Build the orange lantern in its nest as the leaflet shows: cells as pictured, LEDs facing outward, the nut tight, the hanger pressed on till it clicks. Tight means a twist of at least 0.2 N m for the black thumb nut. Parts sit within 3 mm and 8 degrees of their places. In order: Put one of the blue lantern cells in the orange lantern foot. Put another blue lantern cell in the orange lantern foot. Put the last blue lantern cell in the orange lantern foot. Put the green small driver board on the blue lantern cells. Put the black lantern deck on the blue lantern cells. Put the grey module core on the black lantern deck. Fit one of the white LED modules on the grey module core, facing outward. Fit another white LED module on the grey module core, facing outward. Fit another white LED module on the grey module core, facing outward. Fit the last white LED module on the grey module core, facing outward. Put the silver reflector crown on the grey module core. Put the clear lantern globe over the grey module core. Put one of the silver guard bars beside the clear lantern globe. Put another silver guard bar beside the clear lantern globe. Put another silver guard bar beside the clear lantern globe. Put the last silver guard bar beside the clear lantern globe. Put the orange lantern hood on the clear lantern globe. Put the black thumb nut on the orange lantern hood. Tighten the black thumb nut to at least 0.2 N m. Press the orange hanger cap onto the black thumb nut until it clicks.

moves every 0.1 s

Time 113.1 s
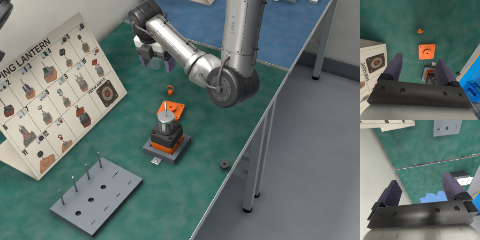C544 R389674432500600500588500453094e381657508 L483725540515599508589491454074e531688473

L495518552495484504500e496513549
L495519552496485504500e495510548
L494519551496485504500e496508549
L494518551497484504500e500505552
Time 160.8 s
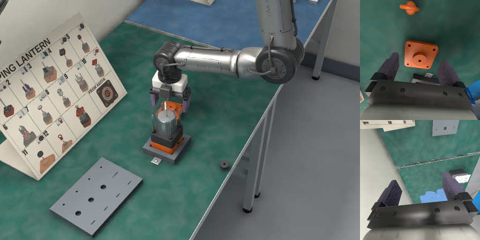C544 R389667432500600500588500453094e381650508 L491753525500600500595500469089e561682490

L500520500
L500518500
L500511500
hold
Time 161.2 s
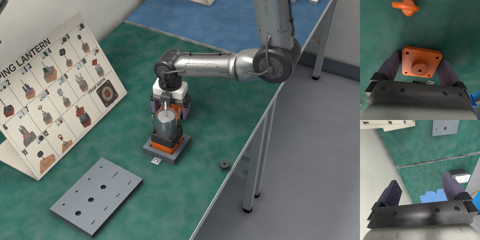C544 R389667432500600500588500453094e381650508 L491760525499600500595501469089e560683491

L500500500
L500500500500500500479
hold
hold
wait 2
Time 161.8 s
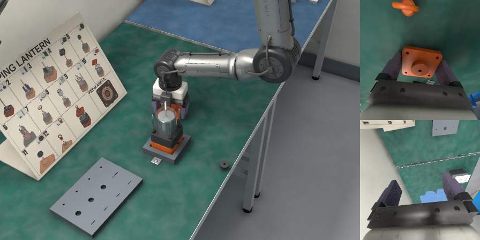C544 R389667432500600500588500453094e381650508 L491760525499600500595501469074e560683491

hold
hold
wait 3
L500491500
L500481500
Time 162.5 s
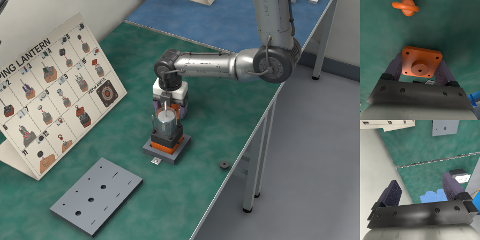C544 R389667432500600500588500453094e381650508 L491759525499600500595501469071e560683491

L500467500e507497493
L500457499500499500500e509497492
L499449495500495500500e510496493
L500448491500490499500e511496497
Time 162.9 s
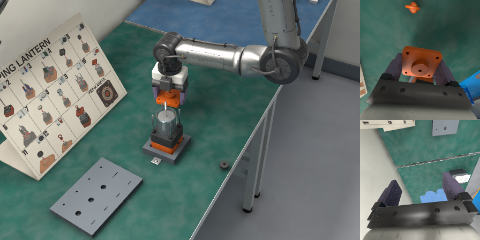C544 R389667432500600500588500453094e381650508 L491745524499600500595501470071e564681488

L499455487500485499500e510497500
L499463483500480500500e509498502
L498466478500475500500e509498504
L498467472499469500500e508498506
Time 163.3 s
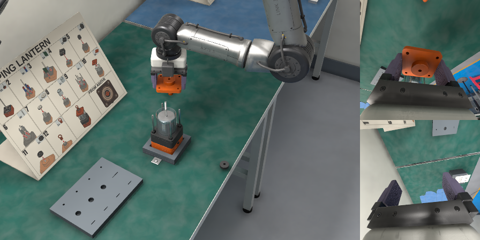C544 R389667432500600500588500453094e381650508 L491727518499600500600501494071e568680489

L497468466499462500500e507498509
L497469461500456500500e505500512
L497473459500453500500e502501515
L496479459500454499500e497503516
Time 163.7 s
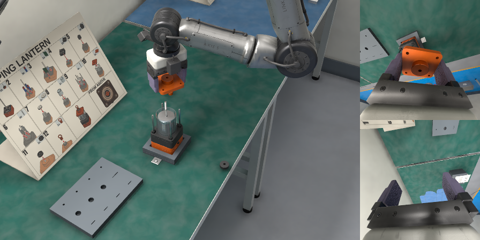C544 R389667432500600500588500453094e381650508 L490714504499600500588500548071e571680493

L496488464500460499500e495503515
L497498471499467500500e495503513
L499508482499479500500
L499513492500491500500
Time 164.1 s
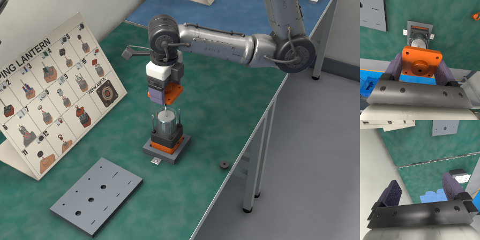C544 R389667432500600500588500453094e381650508 L489711490500600500549500587071e569681499

L499510498500498500500
hold
L500501500
hold
hold
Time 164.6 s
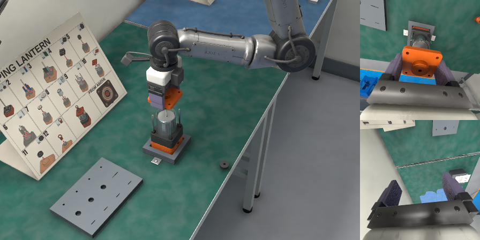C544 R389667432500600500588500453094e381650508 L489713489500600500547500588071e569681499

L501503500
L501506499
L501507499
L500506500
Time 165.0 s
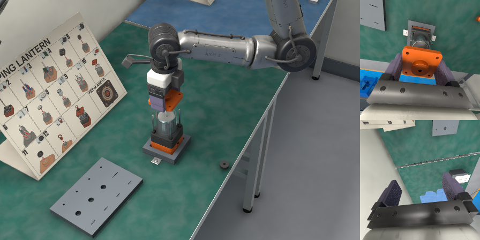C544 R389667432500600500588500453094e381650508 L489715489500600500547500588071e570680499

L500504500
hold
hold
hold
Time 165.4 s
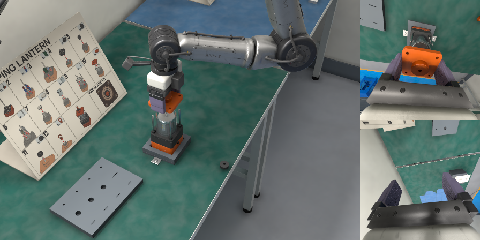C544 R389667432500600500588500453094e381650508 L489716489500600500547500588071e570680500

L500508500
L500517500
L500523500
L500523500e501500499
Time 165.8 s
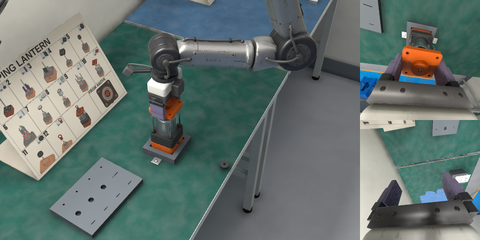C544 R389667432500600500588500453094e381650508 L489723489500600500547500588071e570680500

L500519500
L500514500
L500508500
hold
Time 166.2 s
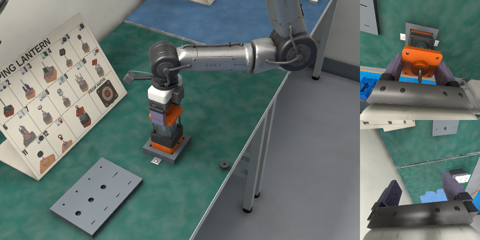C544 R389667432500600500588500453094e381650508 L489728489500600500547500588071e570680500

hold
hold
L500501500500500500511
hold
hold
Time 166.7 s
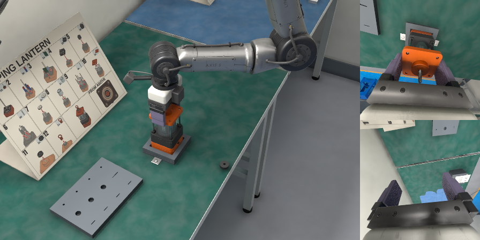C544 R389667432500600500588500453094e381650508 L489728489500600500547500588077e570680500

hold
hold
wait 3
L501492500
L504484498500499500500
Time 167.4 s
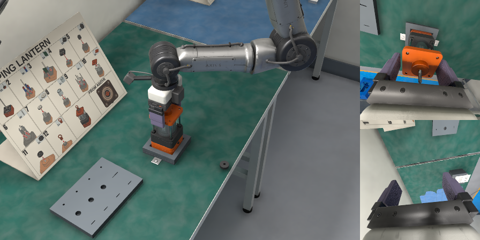C544 R389667432500600500588500453094e381650508 L489727489500600500547500588082e570680500

L515479492500497500500
L528481485500495500500e527488493
L541490479500493500500e539481491
L548501476500491500460e544475492
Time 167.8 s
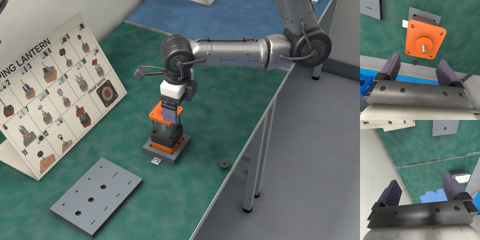C544 R389667432500600500588500453094e381650508 L500720484500600500541500591082e580676498

L550511475500490500460e544472494
L549517475500491500460e540472494
L544525477500492500460e531476496
L538531481500493500500e522482498
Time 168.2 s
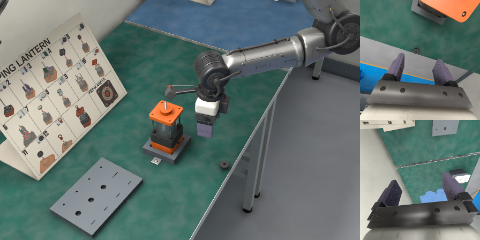C544 R389667432500600500588500453094e381650508 L520727474500600500529500596062e597665496

L529539485500495500500e511491500
L521544489499496500500e500500502
L511545494e492507504
L504542498500499500500e487511505
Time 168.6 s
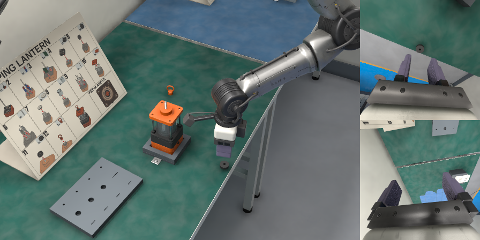C544 R389667432500600500588500453094e381650508 L529744469500600500523500597040e598664497

L501533500e487511503
L500523500
L500511500
hold
